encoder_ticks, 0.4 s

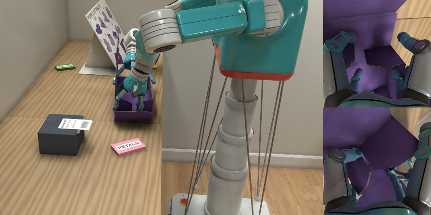R joints 52 39 -69 85 -70 44 116, 437 -44 841, -9 76 -64, -5 64 77, 73, tips 0 -38 122, 87 0 116, 0 48 123, -72 0 123. L joints 78 48 -102 114 -129 56 146, 433 159 839, 32 -10 -94, 64 75 14, 95, tips 0 54 124, 54 0 123, 0 -54 123, -52 0 123. Torso joints 481. Base. Camera 282 1343 1433, 2 -89 -45, -100 -5 6
2635,2494,1262,3020,1248,2553,3362,73,0,-38,122,87,0,116,0,48,123,-72,0,123,2933,2591,892,3340,582,2683,3707,95,0,54,124,54,0,123,0,-54,123,-52,0,123,481,0,0,2048

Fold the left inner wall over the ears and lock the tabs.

2630,2489,1262,3014,1247,2552,3354,87,0,-52,123,81,0,119,0,48,123,-62,0,126,2928,2613,891,3350,568,2651,3715,96,0,54,123,55,0,122,0,-55,123,-56,0,123,481,0,0,2048
